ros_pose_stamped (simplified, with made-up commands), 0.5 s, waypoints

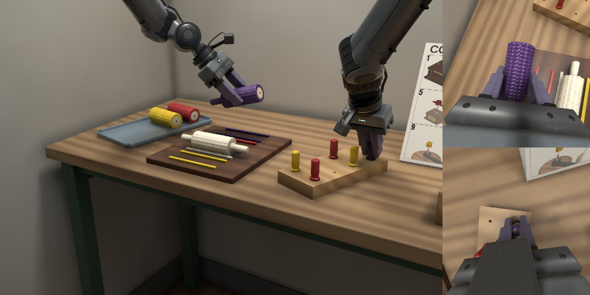R 239 -160 54, 42 -4 -91, -9 -100 1, 17. L 257 203 134, 29 -60 -74, -95 -13 -27, 46. Base. Camera -809 -456 459, 77 53 -35, 55 -83 -3
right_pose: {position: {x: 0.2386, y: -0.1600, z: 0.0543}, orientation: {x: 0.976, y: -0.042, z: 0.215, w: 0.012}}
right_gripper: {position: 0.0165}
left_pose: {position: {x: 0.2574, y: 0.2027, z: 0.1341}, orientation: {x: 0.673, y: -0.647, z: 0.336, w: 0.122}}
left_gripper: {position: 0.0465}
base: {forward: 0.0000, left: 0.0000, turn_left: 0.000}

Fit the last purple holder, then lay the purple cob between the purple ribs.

right_pose: {position: {x: 0.2381, y: -0.1604, z: 0.0688}, orientation: {x: 0.976, y: -0.042, z: 0.214, w: 0.012}}
right_gripper: {position: 0.0003}
left_pose: {position: {x: 0.2574, y: 0.2029, z: 0.1346}, orientation: {x: 0.673, y: -0.647, z: 0.336, w: 0.122}}
left_gripper: {position: 0.0365}
base: {forward: 0.0000, left: -0.0001, turn_left: 0.000}
